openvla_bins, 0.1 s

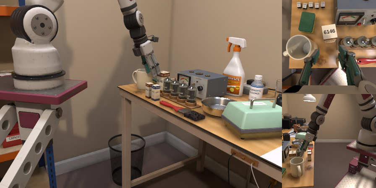R 50 -109 1113, 33 82 48, 53 26 -81, 58. Camera 333, 2 -96 -29

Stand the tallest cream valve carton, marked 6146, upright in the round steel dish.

130 134 132 128 128 128 122
